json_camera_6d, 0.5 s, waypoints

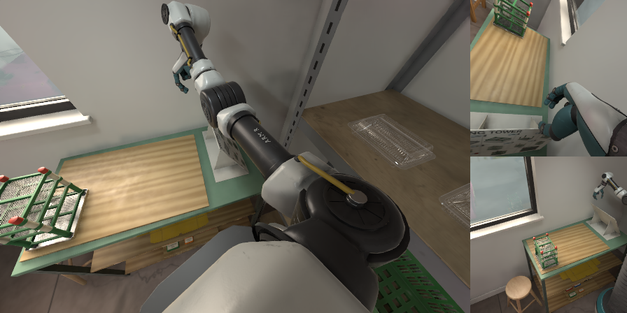R -182 -283 650, 21 60 77, -97 3 24, 36, tips 15 22 124, 23 72 125, 6 73 125, -10 40 66, -21 39 59. Base. Head -40 52. Camera 751, 0 -62 -78
{"arm": {"position": [-0.182, -0.283, 0.650], "rotation": [-0.116, 0.796, -0.593, -0.971, 0.035, 0.236], "gripper": 0.036, "thumb": [0.015, 0.022, 0.124], "index": [0.023, 0.072, 0.125], "middle": [0.006, 0.073, 0.125], "ring": [-0.010, 0.040, 0.066], "little": [-0.021, 0.039, 0.059]}, "base": [0.000, 0.000, 0.000], "head": [-0.699, 0.899]}

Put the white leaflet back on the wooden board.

{"arm": {"position": [-0.129, -0.200, 0.754], "rotation": [0.247, 0.769, -0.590, -0.931, 0.357, 0.075], "gripper": 0.036, "thumb": [0.015, 0.021, 0.124], "index": [0.024, 0.073, 0.125], "middle": [0.007, 0.073, 0.125], "ring": [-0.010, 0.040, 0.066], "little": [-0.021, 0.038, 0.059]}, "base": [0.000, 0.000, 0.000], "head": [-0.698, 0.899]}
